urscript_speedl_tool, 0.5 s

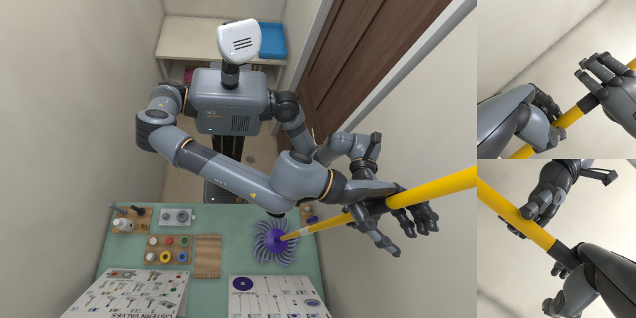R 314 361 32, 52 0 -85, 85 0 52, 42, tips 17 16 123, 26 71 124, 6 78 124, -15 77 121. L 296 464 92, -82 -1 -57, -57 3 82, 14, tips 17 -34 123, 25 -65 125, 6 -65 125, -14 -64 121. Base. Camera 2051, 6 90 44, 100 -6 0

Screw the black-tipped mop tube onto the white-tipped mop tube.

speedl(in_tool([0.000, 0.010, -0.028, 0.00, 0.00, 0.00]), a=5) # right
rq_move(136) # right
set_thumb([0.000, 0.000, 0.000]) # right
set_index([0.002, 0.013, 0.001]) # right
set_middle([0.000, 0.000, 0.000]) # right
set_ring([0.000, 0.000, 0.000]) # right
speedl(in_tool([0.000, 0.000, 0.000, 0.00, 0.00, 0.00]), a=5) # left
rq_move(255) # left
set_thumb([0.000, 0.000, 0.000]) # left
set_index([0.000, 0.000, 0.000]) # left
set_middle([0.000, 0.000, 0.000]) # left
set_ring([0.000, 0.000, 0.000]) # left
set_base([0.000, 0.000, 0.000])
